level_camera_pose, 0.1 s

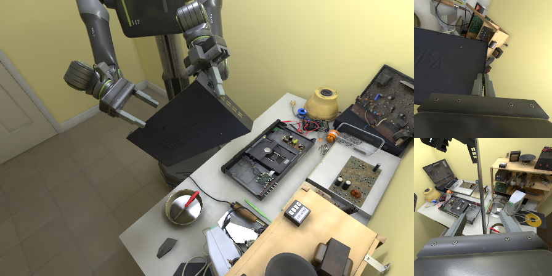R -211 401 504, 81 54 -22, -30 6 -95, 77. L 0 309 450, 26 58 -77, 76 -62 -21, 4. Camera 846, -6 72 69, 100 9 0
R447600376581554478470506405077 L500577362526558423576438479004

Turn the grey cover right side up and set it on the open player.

R453604375581554477469506405077 L500577363525559423577440479000
